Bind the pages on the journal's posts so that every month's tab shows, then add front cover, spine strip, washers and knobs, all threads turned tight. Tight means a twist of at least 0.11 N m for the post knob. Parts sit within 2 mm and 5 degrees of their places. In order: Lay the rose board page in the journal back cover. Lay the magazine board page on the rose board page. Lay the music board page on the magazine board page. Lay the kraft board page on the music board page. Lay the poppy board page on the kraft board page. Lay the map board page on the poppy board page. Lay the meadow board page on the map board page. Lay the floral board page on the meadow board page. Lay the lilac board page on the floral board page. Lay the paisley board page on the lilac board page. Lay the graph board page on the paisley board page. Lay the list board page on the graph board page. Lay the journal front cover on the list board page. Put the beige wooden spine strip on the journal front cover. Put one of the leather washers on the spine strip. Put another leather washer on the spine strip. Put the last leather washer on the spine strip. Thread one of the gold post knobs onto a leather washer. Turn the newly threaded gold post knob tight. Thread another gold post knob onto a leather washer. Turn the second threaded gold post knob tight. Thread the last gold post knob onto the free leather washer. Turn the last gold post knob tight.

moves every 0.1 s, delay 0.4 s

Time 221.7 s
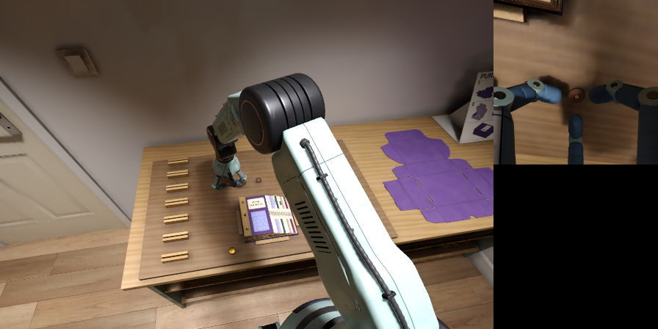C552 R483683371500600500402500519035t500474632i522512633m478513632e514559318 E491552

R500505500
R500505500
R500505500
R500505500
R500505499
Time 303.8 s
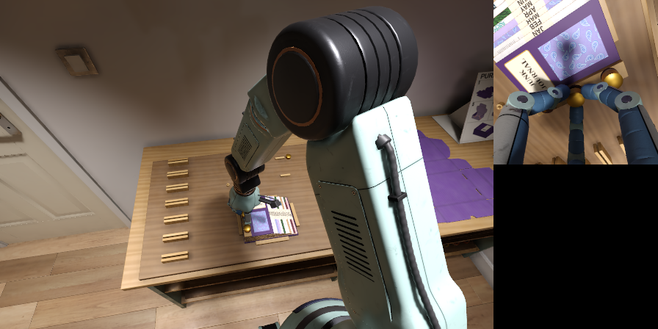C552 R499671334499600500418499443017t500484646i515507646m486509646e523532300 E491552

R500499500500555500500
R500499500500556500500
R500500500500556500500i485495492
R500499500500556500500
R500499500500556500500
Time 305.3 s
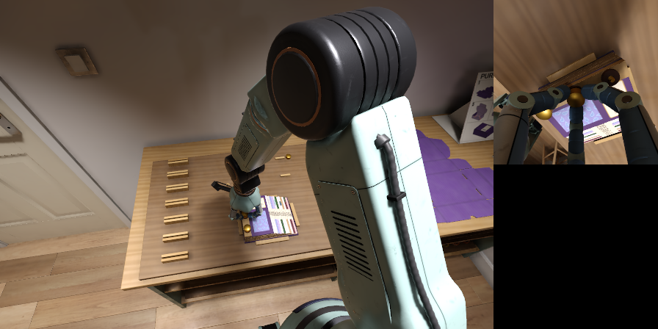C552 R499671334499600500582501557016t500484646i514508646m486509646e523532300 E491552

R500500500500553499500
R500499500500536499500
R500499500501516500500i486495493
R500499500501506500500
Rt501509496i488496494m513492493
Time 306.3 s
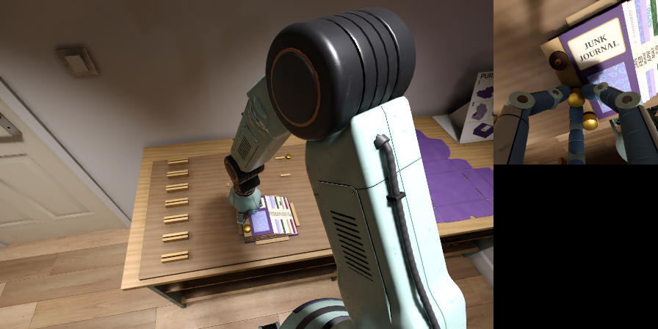C552 R499672334500600500571500430016t500484646i515508646m486509646e522532300 E491552

R500499499500459500500t500497500i503502500m498502500
R500499500500450500500
R500500500500446500500
R500500500499444501500t500499500m498501500
R500499500499444501500t500498500i501500500
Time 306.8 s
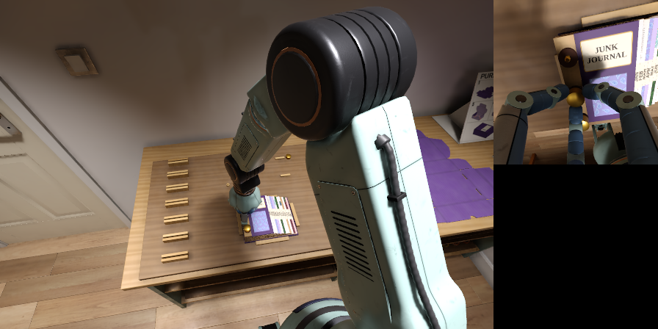C552 R499671334500600500589500455021t500482646i516509646m484509647e522532300 E491552

R500499500500444500500i501501500
R500500500500443500500m499500500
R500500500500444501500
R500500500500444501500
R500500500500444500500
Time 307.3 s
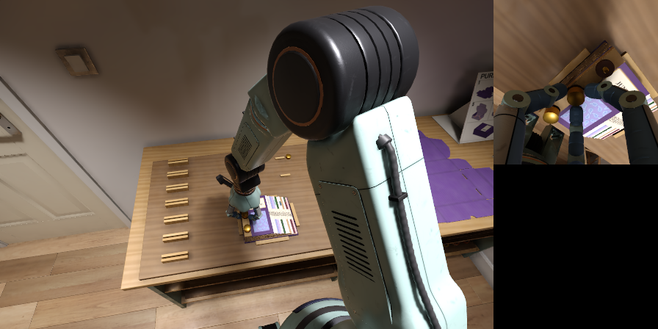C552 R499671334500600500585501552026t500479646i518510646m482511647e523532300 E491552

R500500500500443500500
R500500500500444500500
R500500500500445500500
R500500500500445500500
R500500500500445500500
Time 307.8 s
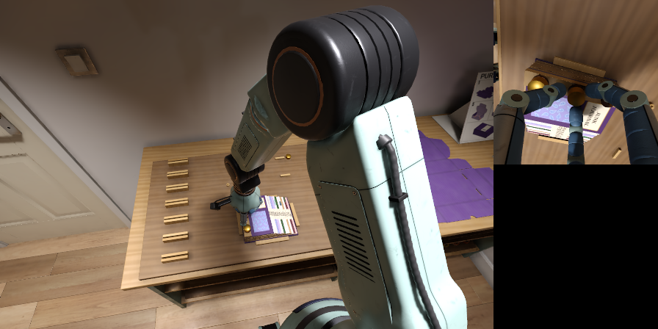C552 R499671334500600500497500600027t500478646i519511646m481511647e523532300 E491552

R500500500500444500500
R500500500499444500500
R500500500499444500500
R500500501500443501500
R500500500500444501500
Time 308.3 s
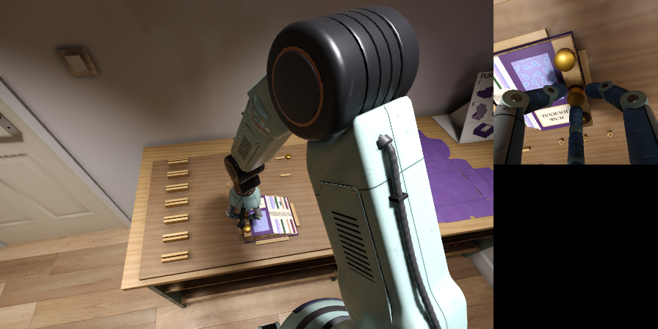C552 R499671334500600500412500548027t500478646i519511646m481511647e523532299 E491552

R500500500500444500500
R500500500500445500500
R500501500500444500500
R500501500500444500500
R500501500500444501500
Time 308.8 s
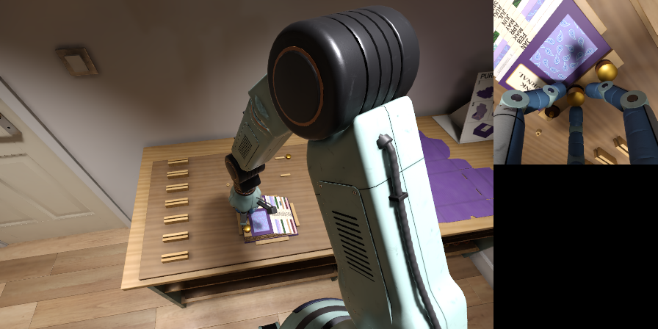C552 R499671334499600499415499448027t500478646i519511646m481511647e523532300 E491552

R500500500500446501500
R500500500500450500500
R500500500500470500500
R500500500500490500500
R500500500
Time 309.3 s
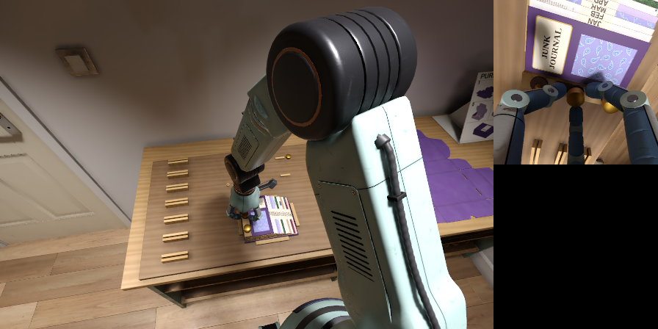C552 R499671334500600500501500400027t500478646i519511646m481511647e523532300 E491552

R500500500500500500500
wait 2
R500500500500506500500t500504500i497498500m504497500
R500500500500513500500
R500500500500523500500t500504500i497498500m504497500
R500500500500533500500t500504500i497498500m505497500
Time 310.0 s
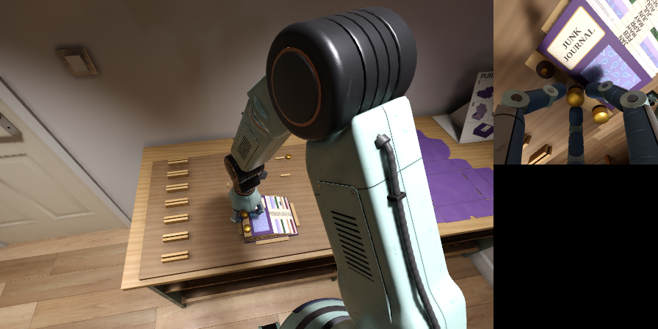C552 R499671334500600500537500407027t500478646i519511646m481511647e522532300 E491552

R500500500500544500500t500499500i497498500m500500499
R500500500500552500500t500501500i500500501m502499499
R500500500500556499500t500506497i494497497m507495496
R500500500500556499500t500510496i489494494m513492494
R500501500500556500500t500513494i485492491m516489491
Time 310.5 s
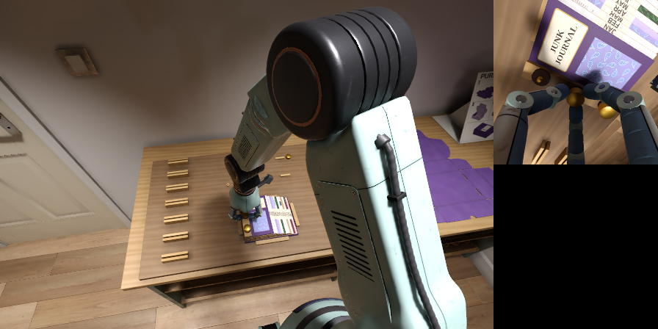C552 R499671334500600500505500400020t500482647i516509646m485509647e523532300 E491552

R500500500500556500500
R500499500500556499500
R500499500500557499500i487493493
R501499500500556500500
R501499500500555500500
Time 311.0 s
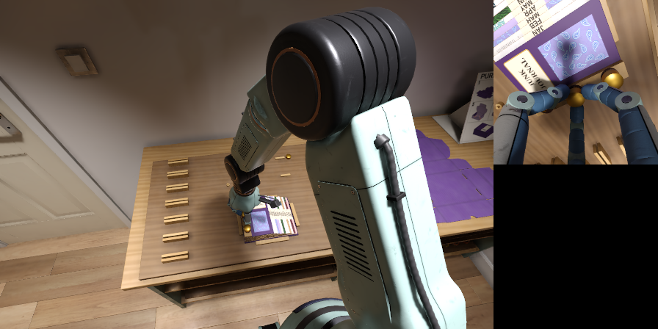C552 R499672334499600500418499443016t500484646i514508646m487509646e523532300 E491552

R500499499500556500500
R500499499500556500500
R500499500500556499500m513488492
R500500500500556499500
R500500499500556500500
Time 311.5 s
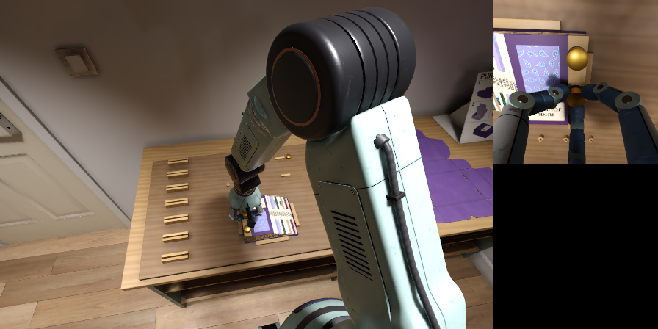C552 R499672334500600500409500542016t500484646i514508646m488509646e523532300 E491552

R500499499500556500500
R500499500500556500500
R500499500500556500500
R500499499500556500500
R500500500500556499500
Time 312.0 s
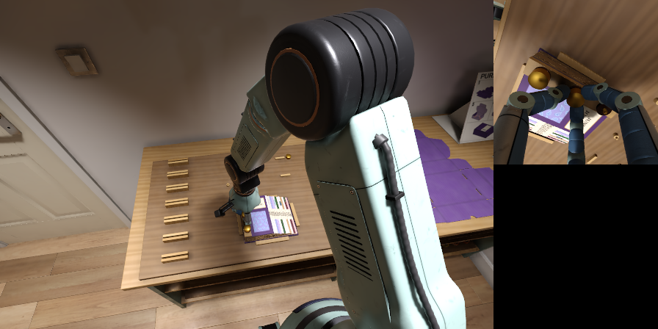C552 R499672334500600500491500600016t500484646i514508646m487509646e522533300 E491552

R500500500500555499500
R500499500500557500500
R500499500500556500500
R499499500500557500500
R499499500500556499500
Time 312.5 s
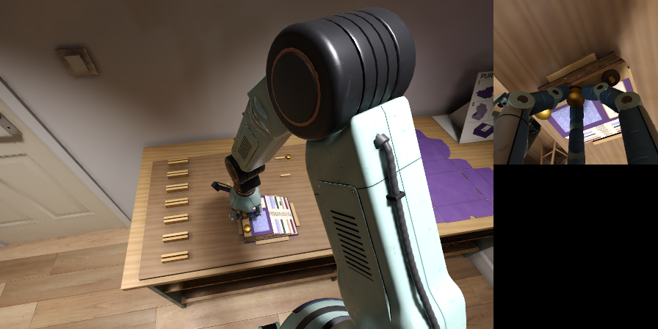C552 R499672334500600500581500559016t500484646i514508646m487509646e522533300 E491552

R500499500500552499500
R500500500501534500500
R500499500501517500500
R500499500500506500500t500510495i490494495m512489492
Rt500508496i493495496m509491493
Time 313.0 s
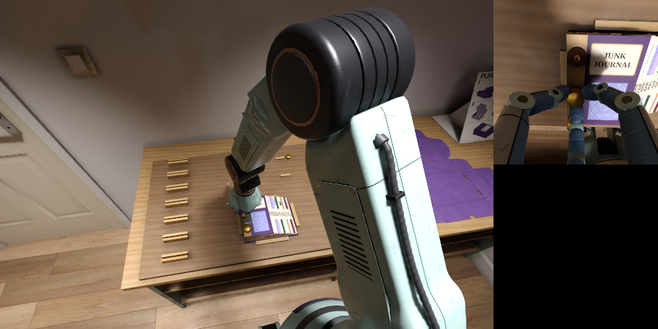C552 R499672334500600499591500458016t500484646i514508646m487509647e522533300 E491552

Rm509491494
hold
R500499500500498500500t500507497i494497497m507493496
R500499501500493500500t500502499i498499499m502498499
R499499501500485500500t500499500i501500500m499501500
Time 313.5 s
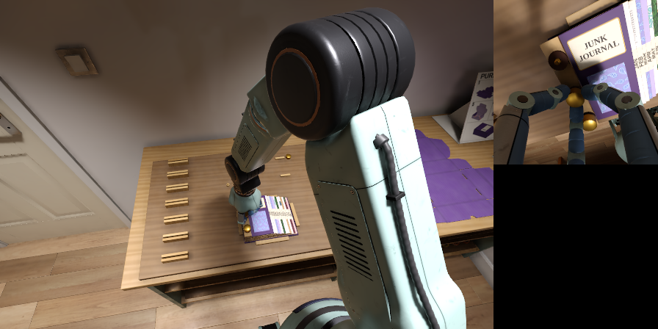C552 R499672334500600500572500430016t500483646i514508646m487508646e522532300 E491552

R499499501500472500500t500497500i503501500m498501500
R500499501500460500500t500496500i504501500m498502499
R500499500500451500500
R500500500500445501500i501500500
R500500500500443501500
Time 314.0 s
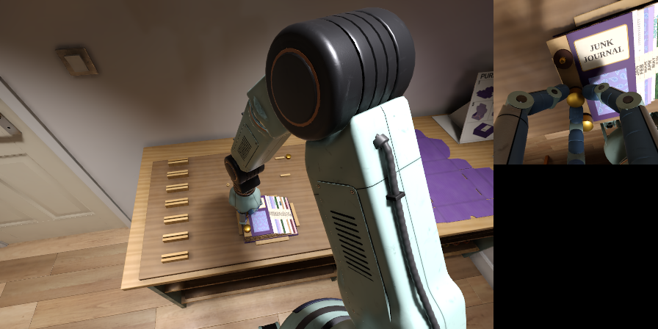C552 R499672334500600500582500443020t500482647i515509646m485510647e522532300 E491552

R501499500500443500500m498500500
R500499500500444500500i500501500
R500500500500444500500
R500500500500445500500i501501500
R500500500499445500500
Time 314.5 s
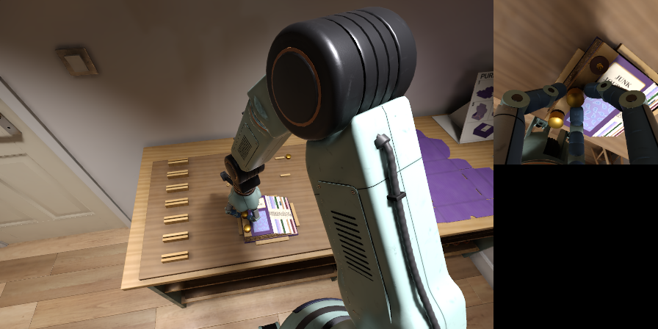C552 R499671334499600500594500534025t500479646i518510646m483511646e522532300 E491552

R500500500499443500500
R500500500500444501500
R500500500500443501500
R500500500500444500500
R500500500500445500500
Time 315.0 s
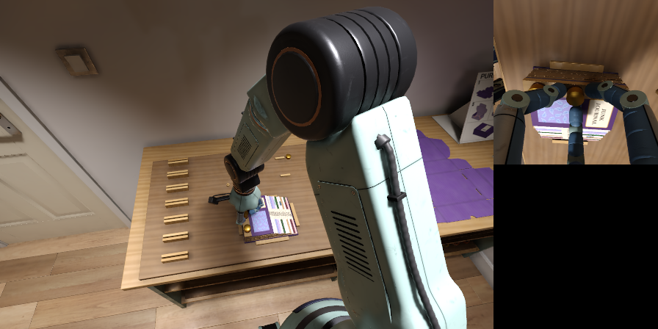C552 R499671334500600500518500598027t500479646i519511646m482511646e522532300 E491552

R500500500500444500500
R500500500500444500500
R500500500500444500500
R500500500500445500500
R500500500500444500500
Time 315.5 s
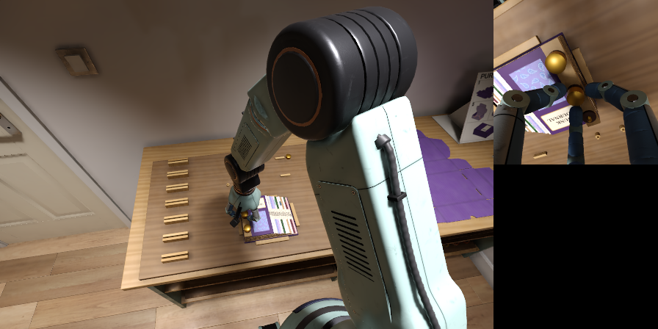C552 R499671334500600500424500565027t500479646i519511646m482511646e523532300 E491552

R500500500500443501500
R500501500500444501500
R500501500500444500500
R500501500500443500500
R500501500500444500500
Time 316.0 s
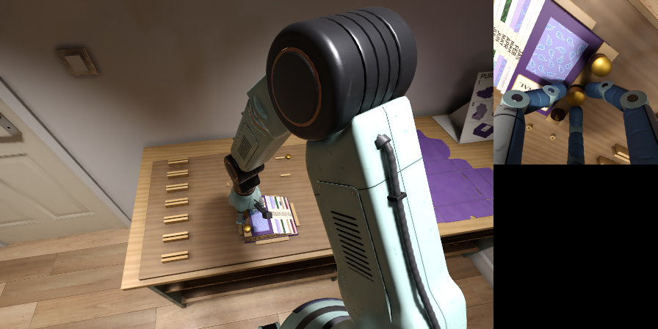C552 R499671334500600500406500467027t500479646i519511646m482511646e522532300 E491552

R500501500500450500500
R500500500500469500500
R500500500500488500500
hold
hold
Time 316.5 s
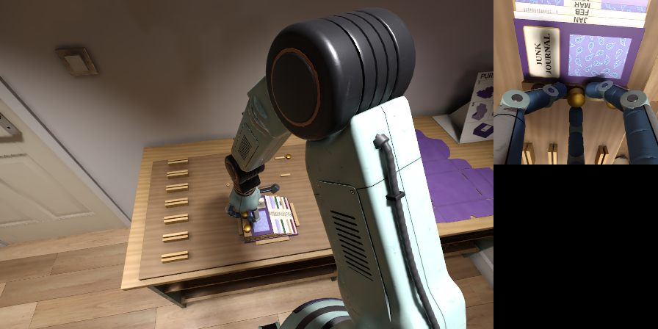C552 R499672334500600500481500402027t500479646i519511646m482511646e522532300 E491552

R500500500500506500500t500505500i497498500m503498500
R500500500500513500500
R500500500500524500500t500505500i497498500m503498500
R500500500500534500500t500505500i497498500m503498500
R500500500500544500500t500499500i496498500m503498500
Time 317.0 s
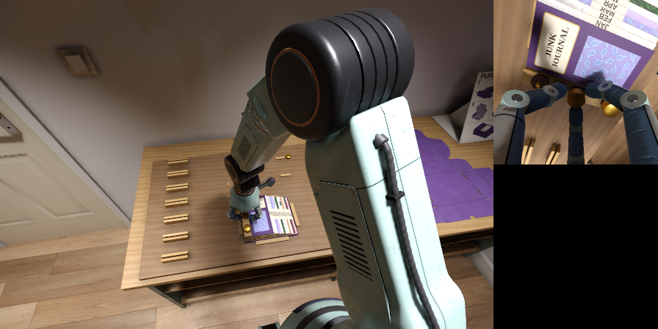C552 R499672334500600500499500400027t500479646i519511646m482511646e522533300 E491552

R500500500500551500500t500501499i499500500m500499500
R500500500500555499500t500508496i491496496m508495496
R500500500500556499500t500515493i484492490m516491490
R500500500500556500500t500518491i478489486m521488486
R500499500500555500500m519488487
